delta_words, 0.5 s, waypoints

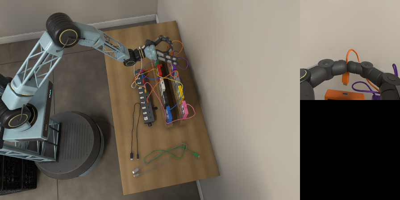R 132 1128 788, 96 -13 26, 26 -3 -97, 0, tips 0 -17 158, 30 125 156, 0 3 160, -30 122 159. Base. Camera 1420, 0 94 35, 100 0 0

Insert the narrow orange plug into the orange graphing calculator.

R down 7 cw 1t500503499i500500500m500495497r500503497
